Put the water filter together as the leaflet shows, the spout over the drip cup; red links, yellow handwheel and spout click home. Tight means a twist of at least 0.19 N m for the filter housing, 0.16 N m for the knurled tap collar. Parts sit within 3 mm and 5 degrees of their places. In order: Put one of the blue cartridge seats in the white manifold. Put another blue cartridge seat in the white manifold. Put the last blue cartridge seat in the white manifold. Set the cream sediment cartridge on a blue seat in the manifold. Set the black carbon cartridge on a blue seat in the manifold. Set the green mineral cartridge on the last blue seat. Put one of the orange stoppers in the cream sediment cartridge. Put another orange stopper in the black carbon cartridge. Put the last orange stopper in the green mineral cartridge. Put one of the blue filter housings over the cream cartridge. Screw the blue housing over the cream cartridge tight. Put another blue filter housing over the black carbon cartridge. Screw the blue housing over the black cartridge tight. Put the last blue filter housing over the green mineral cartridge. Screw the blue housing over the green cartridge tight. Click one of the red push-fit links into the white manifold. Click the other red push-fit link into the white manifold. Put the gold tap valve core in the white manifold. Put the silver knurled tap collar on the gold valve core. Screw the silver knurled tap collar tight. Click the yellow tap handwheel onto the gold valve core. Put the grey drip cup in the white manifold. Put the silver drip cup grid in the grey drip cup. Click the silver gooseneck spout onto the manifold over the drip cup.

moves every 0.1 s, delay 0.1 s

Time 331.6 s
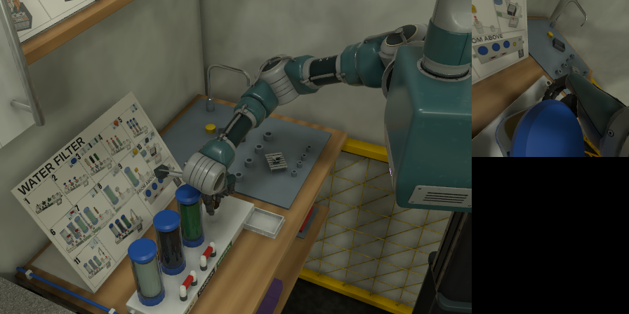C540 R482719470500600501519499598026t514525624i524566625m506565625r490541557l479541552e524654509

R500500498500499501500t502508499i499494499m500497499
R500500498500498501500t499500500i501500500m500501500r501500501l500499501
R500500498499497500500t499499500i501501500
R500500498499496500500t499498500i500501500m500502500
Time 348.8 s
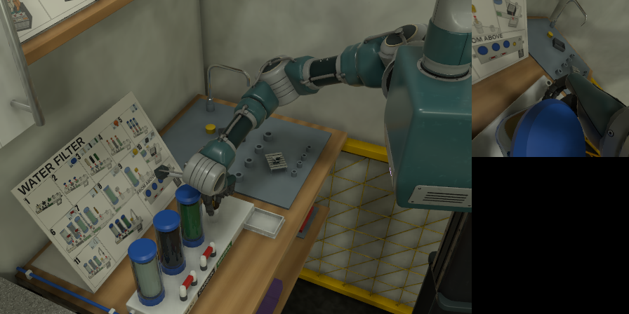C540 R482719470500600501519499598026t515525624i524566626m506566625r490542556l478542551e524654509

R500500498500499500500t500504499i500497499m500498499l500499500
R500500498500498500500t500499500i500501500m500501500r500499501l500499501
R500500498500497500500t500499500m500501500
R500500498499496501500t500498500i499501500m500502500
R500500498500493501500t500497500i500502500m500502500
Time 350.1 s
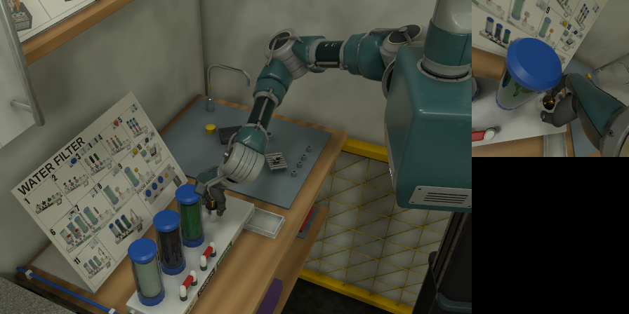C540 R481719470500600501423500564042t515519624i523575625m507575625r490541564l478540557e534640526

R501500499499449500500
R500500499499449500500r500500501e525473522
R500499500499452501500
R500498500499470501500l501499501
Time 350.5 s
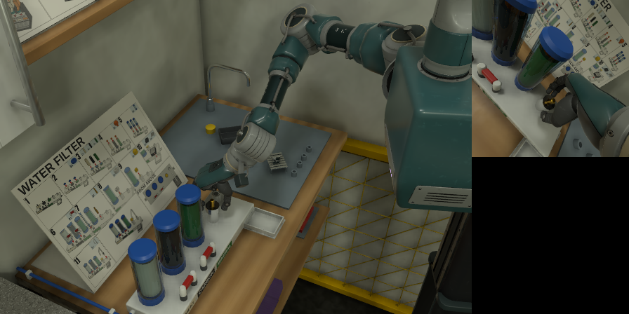C540 R482719470500600501400500495041t515519624i523575625m506575625r490540566l478540559e543629535

R499499500499489501500
hold
R500500499500500500500
hold
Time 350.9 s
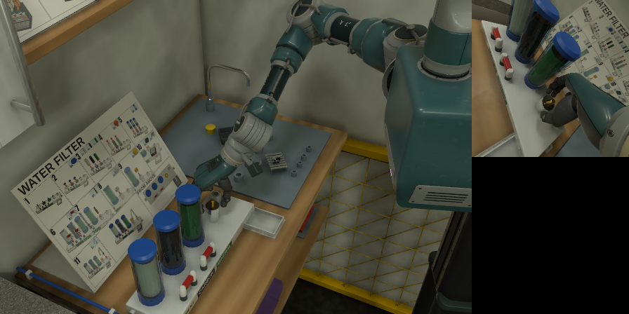C540 R481719470499600500403499477041t515519624i523575625m506575625r490540566l479539559e544628536

hold
R501500500500502500500t500503500i500498500m500498500
Rt500505500i500495500m500495500
R501499499500503500500
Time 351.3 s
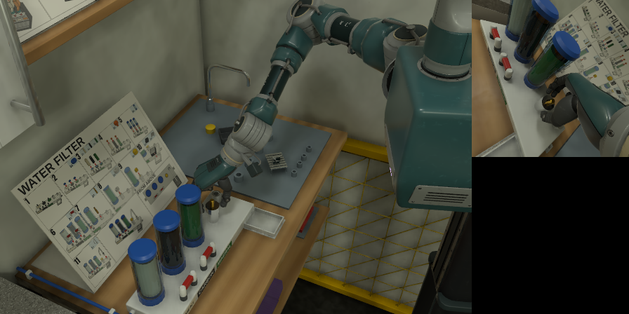C540 R481719471500600500402500478037t515521624i523573625m506573625r490540566l479539559e544628536

R501499499500503500500t500504500i500495500m500495500
R501500499500503500500t500504500i500495500m500495500
R501500499500504500500t500504500i500495500m500495500
R501499499500507500500t500501500i500499500m500499500
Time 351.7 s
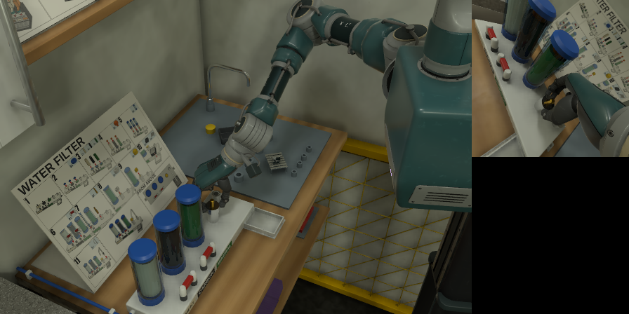C540 R481719471500600500401500483029t515524625i524568626m506568626r490540566l479539559e544629536

R502500499500512500500t501507498i500497499m500498499r500500499l500500499
R502500498501527500500t502514496i499494498m500494497r500500497l500500497e490513492
R501500498501542500500t502514496i499493498
R501499497500549500500t502510497r500500497l501501497e474523478
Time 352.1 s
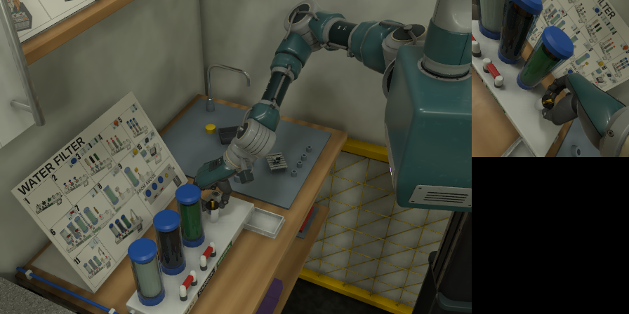C540 R482719471500600500402500520026t514526624i524568625m507567625r490540564l479539557e540634532

R501499497500551500500t503512497i499493498r500500497
R500499497501551500500t504514497i499492498m499494498r500500497l501501498
R500499497501551500500t504515497r500500497l500500498e475523470
R500499498500551500500r500500497l500500498
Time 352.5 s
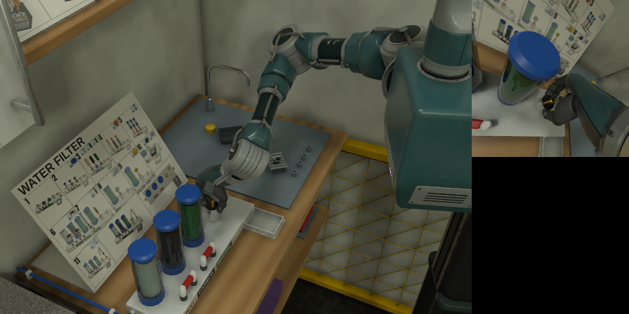C540 R482719471499600500434500575026t513526624i524568625m506566624r490540561l479540555e532642524

R500499498500551500500t505515496l500500498
R500499498500551499500r500501497l500501498e487522473
R500499498500548499500
R500499498501531500500
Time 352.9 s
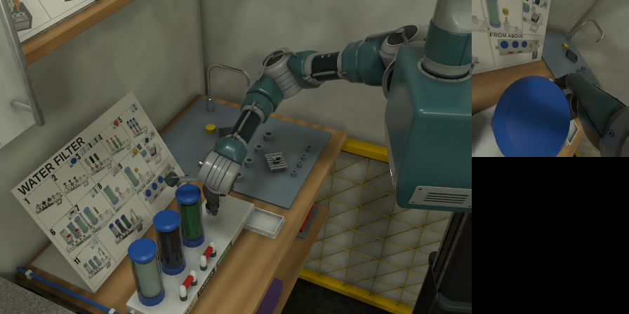C540 R482719470500600500500500600026t514527624i524568625m506566624r491541558l479541552e526652513

Ri498491498r499501499l500501499
R500499499500502500500
hold
Rt503509498i499494499m500497499r500501500
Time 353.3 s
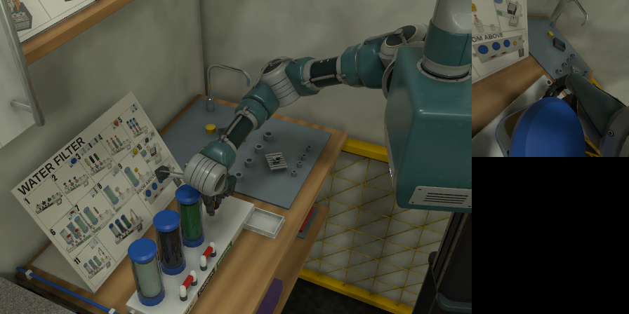C540 R482719470500600500519500598026t514527624i524568625m506566624r490542556l478542551e525655509

R500499499500499500500t501503500i500498500m500499500
R500499499500498500500t500499500i500501500m500501500r500499500
R500500499500498501500t500499500i500501500m500501500r500499500
R500500499500497501500t500499500i500502500m500502500
R501500499500493500500t500498500i500502500m500502500
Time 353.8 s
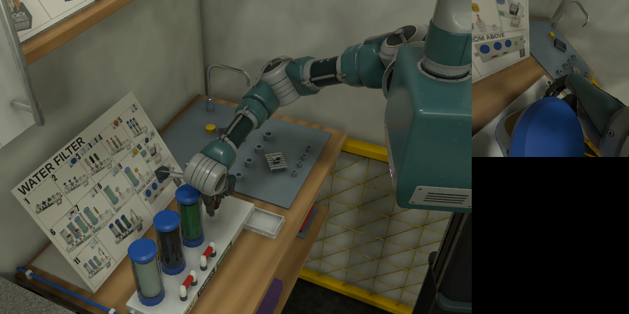C540 R482719470500600500517500599029t514525624i524570626m506568625r490541556l478542551e525655509

R501499499500487500500t501495500i500505500m500505500r500500502l500499501e500492506
R501499499500473500500t501495500i500504500m501506500r500500504l501498503
R501499499500458500500r500499503l501498506
R502500499500450500500r500499506l500500504e512478526
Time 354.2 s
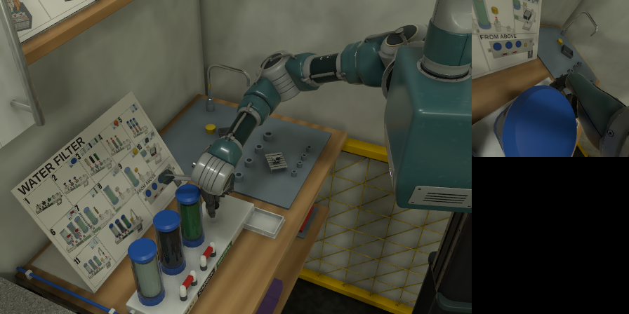C540 R482719470500600500495500600038t514521624i524574626m506573625r490541558l478541552e525652512

R501499500500449500500l500499502
R500499500500449500500r500500504l500500502e520474530
R501499499500449501500
R501499499500449501500r500500502l500500502e528475529
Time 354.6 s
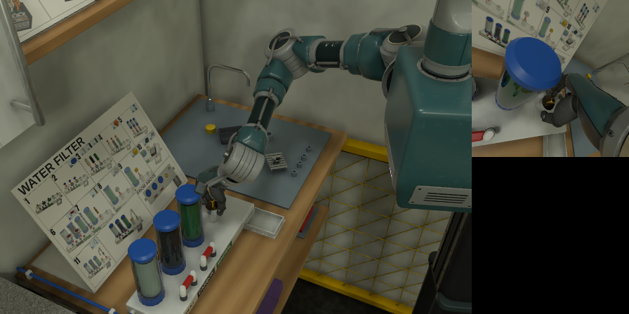C540 R482719470500600501423500564041t515519624i524575626m506575625r490540565l478540557e534640526

R501499499499449500500
R500499500499449500500l500500501e525472522
R500499500499452501500
R500499499499470501500l501500501
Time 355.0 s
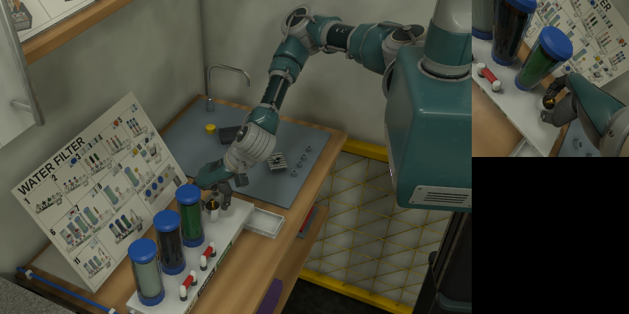C540 R482719470501600501400500504041t515519624i524575626m506575625r490540566l478540559e542632534

R500499499499489501500
hold
hold
R500500500500501500500t500502500i500496499m500498500
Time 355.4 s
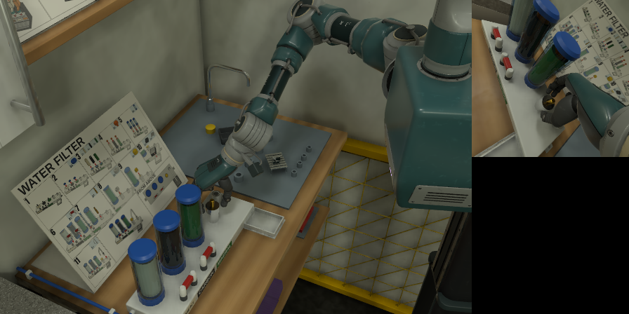C540 R482719470499600500403499477041t515519624i524575626m506575625r490540566l479540559e544628536

R500500500500502500500t500505500i500494499m500496500
R500500499500503500500i500495500
R501500498500503500500t500504500i500496500m500496500
R501499498500503500500t500499500i500496500m500496500
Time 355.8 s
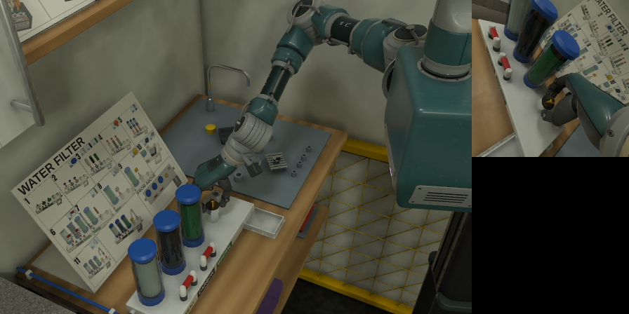C540 R481719471499600500402500480033t515523624i524569625m506571625r490540566l479540559e544629536

R500499499500504500500i500496500m500496500
R500500499500507500500i500501500m500496500
R501500499500513500500m500496500
R502500499501527500500m500496500e490512492
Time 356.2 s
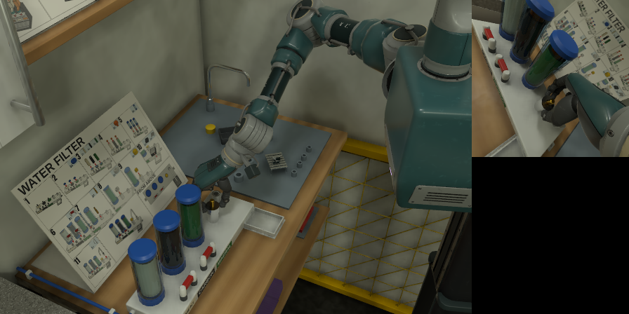C540 R481719471500600500401500488031t514521624i524568625m506567625r490540566l479540559e544631535

R502500498501541499500t501506499i499496499m500498499r500501499
R502500497500549499500t501512498i499492499m499495498r500500497l500500497e475523479
R502500497500551500500t502517496i499491498m499493497
R501500498501551500500r500500497e473524472
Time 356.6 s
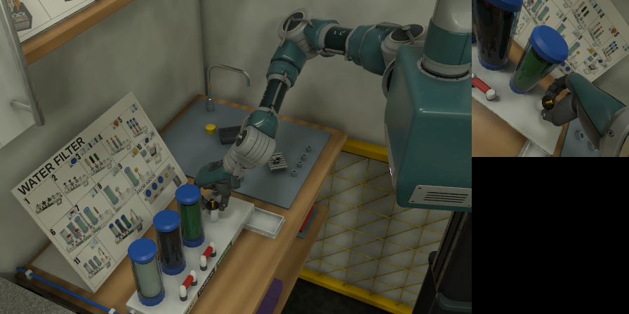C540 R481719471500600499411500546027t514525624i524567625m506566625r490540564l479540558e535640527

R501500498501551500500t503516496i499491498m500491497r500500497l501500498
R501500498501551499500r500500497l501501498
R501500498500551499500r500500497l500500498e483522471
R501500497500551500500r500500497l500500498
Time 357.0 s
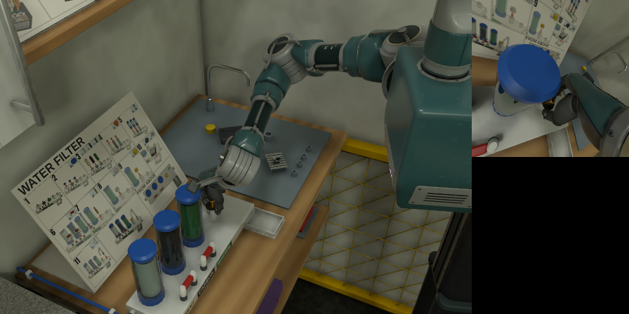C540 R482719471500600500465500594026t513525624i524566625m506565625r490540561l479540555e527649515

R501500497500548500500
R501500497500531499500t504515496m500492497r500501498l500501498
hold
R500500498500502500500
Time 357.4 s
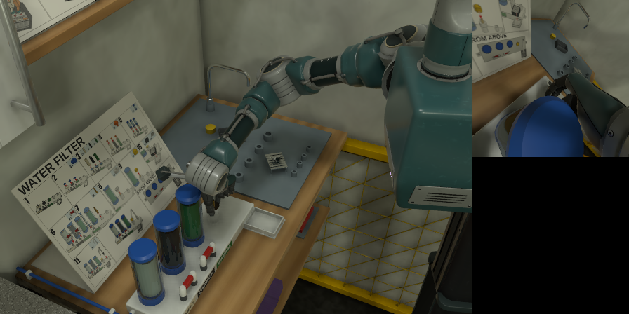C540 R482719470500600501519499598026t514525624i524566625m506566625r491540558l479541553e525655509

Rr499501499l500501499
Rt503511498i499493498m500494498
R500500498500499500500t501504499i500498499m500498499r500500499
R500500498499498500500t500499500i500501500m500501500r501499501l500499501
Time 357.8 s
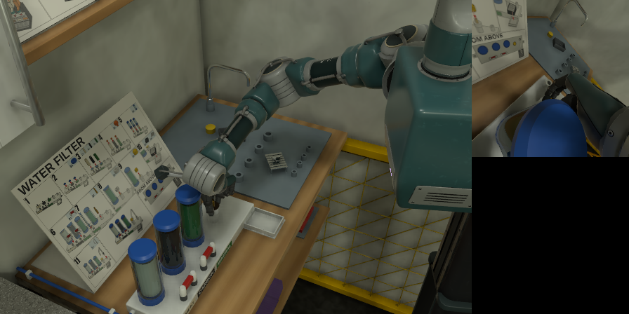C540 R482719470500600501519499598027t514525624i524567625m506566625r490541557l478542552e525655508

R500500498499497500500t500499500i500501500m500501500
R500499498500496500500t500498500i500501500m500501500
R501500498500493501500t500497500i500502500m500502500e499494504
R501500499500488501500t500495500i500506500m500507500r500500501l501500501
